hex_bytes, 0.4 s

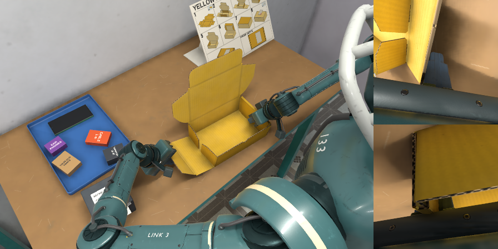R 244 855 713, -29 86 43, -83 0 -56, 9. L -42 852 531, 54 76 37, -63 65 -42, 0. Base. Camera 879, 0 78 63, 100 1 0

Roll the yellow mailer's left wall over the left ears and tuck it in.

800800800800800800EEF7FD66076C7868097FAFFF800800800
